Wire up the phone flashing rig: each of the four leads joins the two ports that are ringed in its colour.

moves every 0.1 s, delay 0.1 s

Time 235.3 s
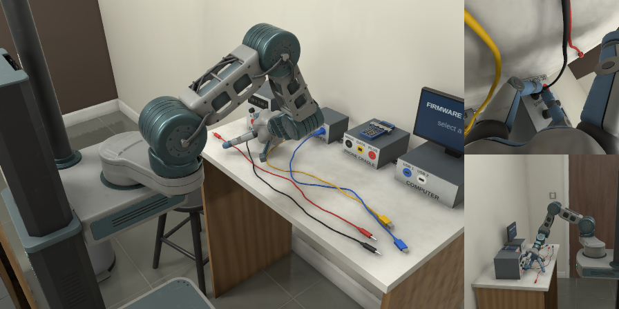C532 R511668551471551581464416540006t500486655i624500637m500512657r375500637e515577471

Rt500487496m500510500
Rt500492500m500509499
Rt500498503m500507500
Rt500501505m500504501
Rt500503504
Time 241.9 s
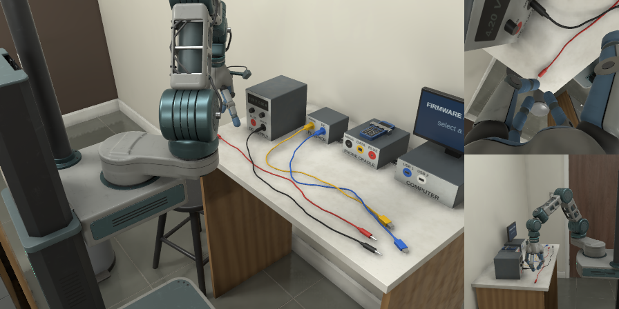C532 R477653559495600507415499447018t500482657i624500637m500518658r465500657e475550493

R501503500
R502519498501497500500
R503535496501495499500e501513511
R503539496500495499500e501517513
R501534498500497500500e502515514
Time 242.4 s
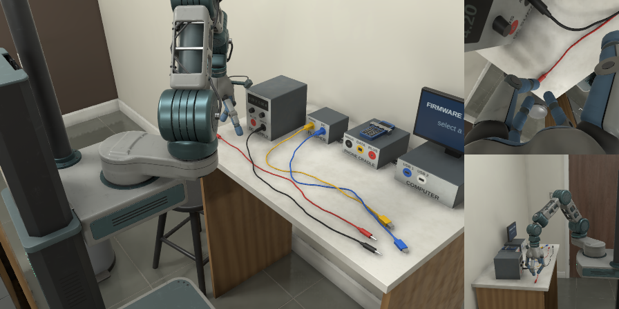C532 R478665558495600507418500443018t500482657i624500637m500518658r465500657e476554497

R500527499
R500520500
R500512500501500500500
R499507500
hold
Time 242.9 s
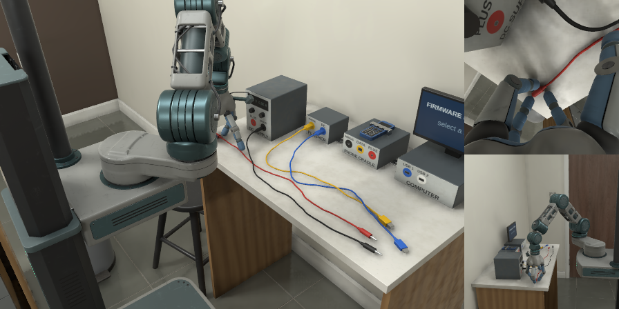C532 R478674558495600508419500442018t500482657i624500637m500518658r465500657e477558501

R500501500
Rr501500500
Rm500499499
Rr502500501
hold
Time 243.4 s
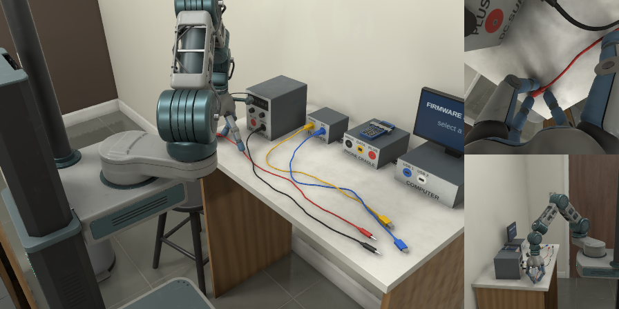C532 R478674558495600508419500442017t500482657i624500637m500517657r465500657e477558502

hold
Rt500507500m500494500r501500500
Rr501500499
Rm500495501r500500498
Rt500504499m500496500
